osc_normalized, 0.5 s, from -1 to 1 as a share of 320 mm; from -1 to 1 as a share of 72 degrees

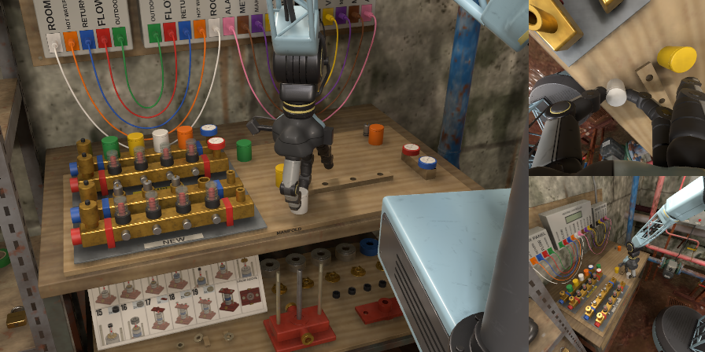R 647 250 54, 5 -2 -100, 90 -43 5, 28, tips 0 -28 175, 30 111 168, 0 23 177, -30 117 163. Camera -328 396 630, 88 -7 -48, -9 -100 -2

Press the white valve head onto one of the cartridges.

[0.003, 0.034, 0.090, 0.000, 0.000, -0.011, 0.83, 0.000, 0.000, 0.000, 0.000, -0.012, 0.008, 0.000, -0.004, 0.000, 0.000, -0.038, 0.025]
